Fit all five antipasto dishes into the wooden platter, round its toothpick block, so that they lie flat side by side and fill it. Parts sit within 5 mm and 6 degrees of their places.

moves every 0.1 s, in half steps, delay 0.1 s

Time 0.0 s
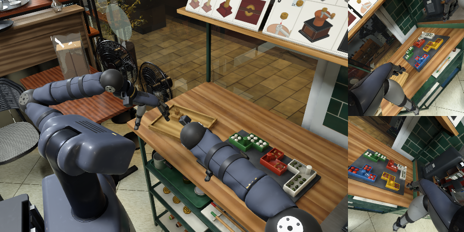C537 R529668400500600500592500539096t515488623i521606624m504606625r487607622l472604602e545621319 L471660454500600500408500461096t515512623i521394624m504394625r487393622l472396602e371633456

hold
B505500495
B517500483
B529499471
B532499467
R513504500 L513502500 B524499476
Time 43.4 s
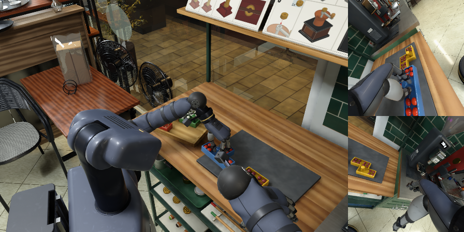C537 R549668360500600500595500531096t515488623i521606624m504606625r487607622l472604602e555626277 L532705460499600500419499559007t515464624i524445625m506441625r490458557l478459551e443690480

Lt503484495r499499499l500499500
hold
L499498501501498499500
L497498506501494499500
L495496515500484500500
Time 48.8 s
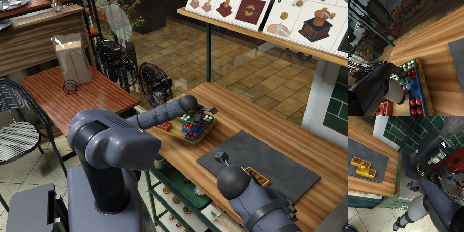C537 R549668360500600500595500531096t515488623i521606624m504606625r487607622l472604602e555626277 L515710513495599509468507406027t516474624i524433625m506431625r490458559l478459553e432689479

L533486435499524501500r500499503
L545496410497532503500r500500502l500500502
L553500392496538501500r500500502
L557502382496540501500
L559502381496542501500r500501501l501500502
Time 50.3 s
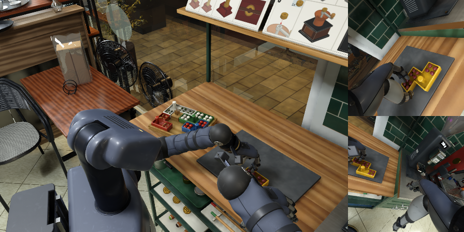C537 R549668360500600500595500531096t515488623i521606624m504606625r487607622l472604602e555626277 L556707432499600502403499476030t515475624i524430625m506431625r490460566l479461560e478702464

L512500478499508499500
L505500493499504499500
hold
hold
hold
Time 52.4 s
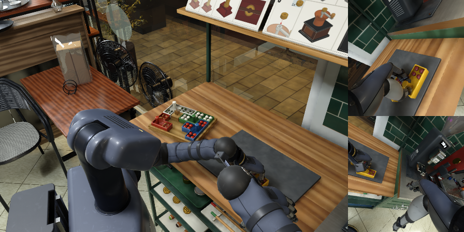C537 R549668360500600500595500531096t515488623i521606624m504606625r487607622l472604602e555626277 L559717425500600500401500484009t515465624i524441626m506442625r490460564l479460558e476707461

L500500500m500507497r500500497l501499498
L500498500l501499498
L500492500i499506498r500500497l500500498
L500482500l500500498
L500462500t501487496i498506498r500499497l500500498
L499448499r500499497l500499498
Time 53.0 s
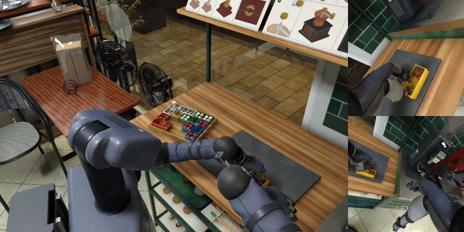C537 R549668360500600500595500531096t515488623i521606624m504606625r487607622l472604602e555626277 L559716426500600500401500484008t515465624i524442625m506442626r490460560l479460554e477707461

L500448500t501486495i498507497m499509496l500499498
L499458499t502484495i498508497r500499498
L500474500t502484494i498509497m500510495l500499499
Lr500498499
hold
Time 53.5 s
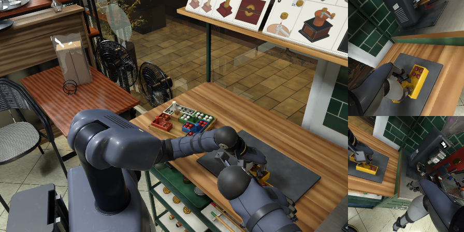C537 R549668360500600500595500531096t515488623i521606624m504606625r487607622l472604602e555626277 L559705426500600500401500484007t515464624i524442625m506442626r490458556l478458551e482702462

hold
L497492503
L490484509501498499500
L475476531
L458472555501496499500
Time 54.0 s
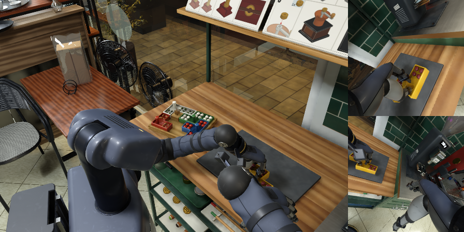C537 R549668360500600500595500531096t515488623i521606624m504606625r487607622l472604602e555626277 L558704426500600500401500484008t515465624i524442626m507442626r490457556l478458551e482702462

L439480578501494499500
L425490593503492500500
L419496601504492499500
L419498601504492499500
L418498603503492500500
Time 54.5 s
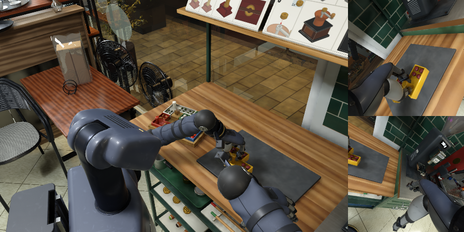C537 R549668360500600500595500531096t515488623i521606624m504606625r487607622l472604602e555626277 L542700447501600502402502478008t515465624i524442626m507442626r490457556l478458551e460698474

L419496601501492499500e365462521
L422496601503492497500e381482498
L423496600504492499500e407510479
L422496601504492499500e429532464
L421498603504490499500
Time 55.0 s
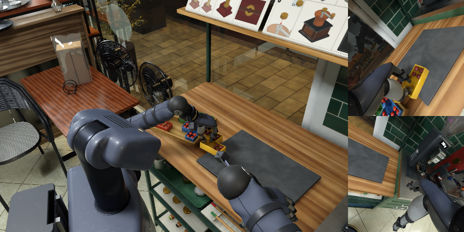C537 R549668360500600500595500531096t515488623i521606624m504606625r487607622l472604602e555626277 L520700475502600504404504471008t515465624i524442626m507442626r490457556l478458551e428693476

L418498605504490499500
L418500605503490500500
L418504603503492500500
L421510600504492499500
L433526586504492499500
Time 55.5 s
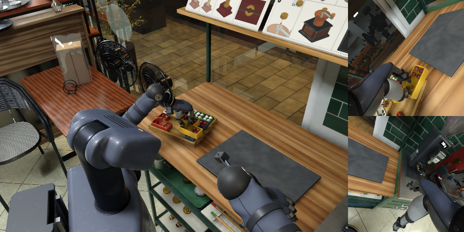C537 R549668360500600500595500531096t515488623i521606624m504606625r487607622l472604602e555626277 L498700502504600507407506464008t515465624i524442626m507442626r490457556l478458551e416701467

L448538567503494500500
L466536542501496501500
L484522521
L494510505t500484495
hold
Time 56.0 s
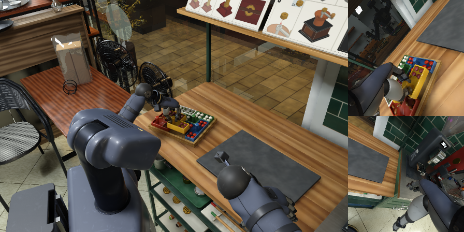C537 R549668360500600500595500531096t515488623i521606624m504606625r487607622l472604602e555626277 L486707518504600509408507461008t516465624i524442626m507442626r490457556l478458551e413705462

hold
hold
L500498500501498499500
L500500500501496499500
L501500499
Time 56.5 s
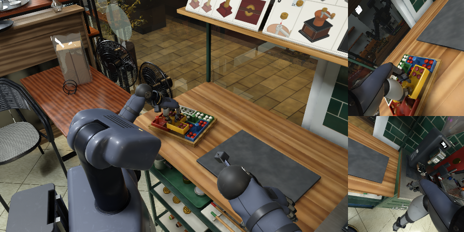C537 R549668360500600500595500531096t515488623i521606624m504606625r487607622l472604602e555626277 L486708518503600509409507460008t515465624i524442625m507442626r490457556l478458551e413705462

L501504499501498501500
L500512500
L499520499
L499524499
L499524499
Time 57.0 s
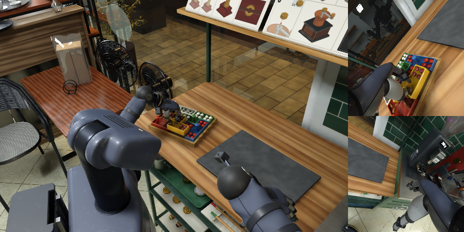C537 R549668360500600500595500531096t515488623i521606624m504606625r487607622l472604602e555626277 L486711518503599510409507458008t515465624i524442625m507442626r490457556l478458551e413706460

L500520500
L500514500
L500508500
L501504499501500499500
hold
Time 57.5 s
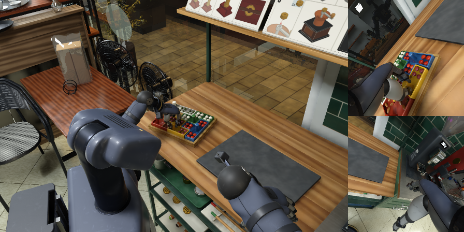C537 R549668360500600500595500531096t515488623i521606624m504606625r487607622l472604602e555626277 L486716518503599510409506458008t515465624i524442625m507442626r490457556l478458551e413709458

hold
L499498499
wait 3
L500500500t501492498i499504499m499506498
L500498500t500501500i500501500m500501500
Lt500502500i500499500m500499500
Lt500503500i500497500m500497500
L499496499t500503499i500496499m500496499
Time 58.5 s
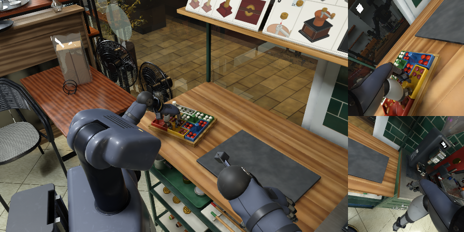C537 R549668360500600500595500531096t515488623i521606624m504606625r487607622l472604602e555626277 L486717518503599510409507458010t515467625i524441626m507441627r490457556l478458551e413709458

L499490499t500507500i500492500m500491499r500501502l500501501
L499472499t500508500i500492500m500491499r500503503l501502505
L494450500499500501500t500506500m500494500r500501505l500501503
L476428500496500501500r500501503l501501505
L452414501496500501500r500500502l501501504
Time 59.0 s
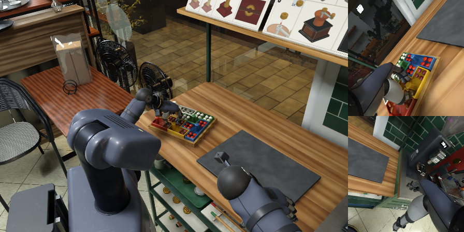C537 R549668360500600500595500531096t515488623i521606624m504606625r487607622l472604602e555626277 L485711518503599510409507458029t515475624i524432626m507431625r490459559l478460554e413707460

L419416501494500503500r500500502
L398426501490500504500r500500502l500500502
L398448501488500505500r500500502l500500502e460464504
L412470502490500504500r500500502e441458495
L441486500r500500502e451468491
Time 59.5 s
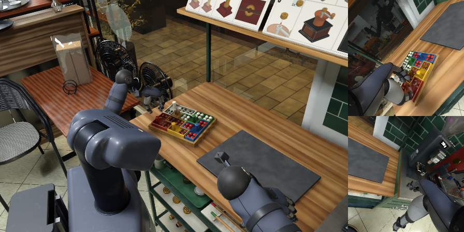C537 R549668360500600500595500531096t515488623i521606624m504606625r487607622l472604602e555626277 L465691518501600503409503458030t515476624i524431626m507430626r490459563l479461559e408698464

L470494500497500503500r500500502e472482493
L490500501e489490497
Lr500501501
hold
hold
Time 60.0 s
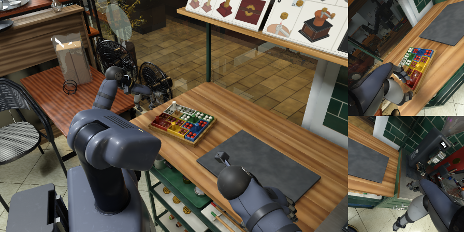C537 R549668360500600500595500531096t515488623i521606624m504606625r487607622l472604602e555626277 L456689518500600500409500458030t515476624i524431626m507430626r490459566l479461560e401694462

hold
hold
hold
hold
hold
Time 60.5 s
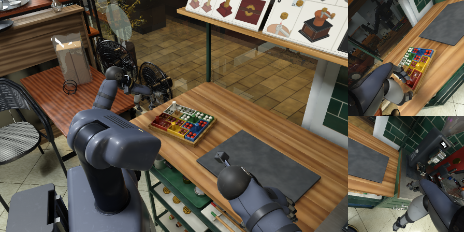C537 R549668360500600500595500531096t515488623i521606624m504606625r487607622l472604602e555626277 L456689518500600500409500458030t515476624i524431626m507430626r490460566l479461560e401694462

hold
hold
hold
hold
hold
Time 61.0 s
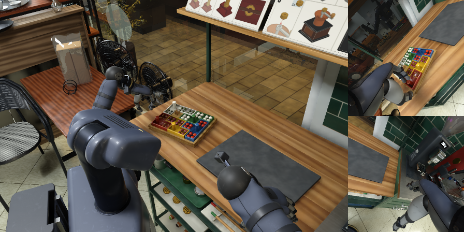C537 R549668360500600500595500531096t515488623i521606624m504606625r487607622l472604602e555626277 L456689518500600500409500458030t515476624i524431626m507430626r490460566l479461560e401694462

done
